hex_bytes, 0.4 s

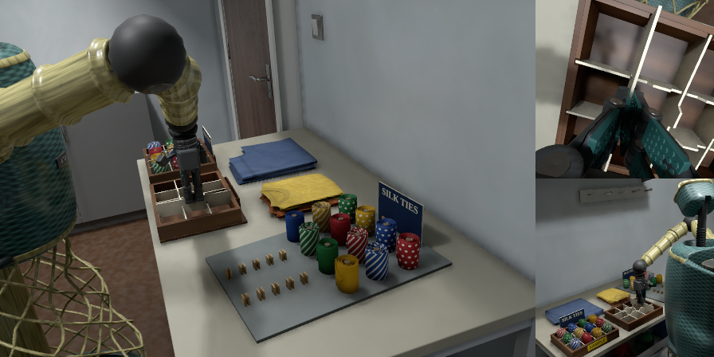R -258 548 1154, -2 100 -1, -29 0 96, 2. Base. Camera 630, -4 41 91, 100 9 0

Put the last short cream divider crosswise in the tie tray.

80580686A8177CE800FFF800800800
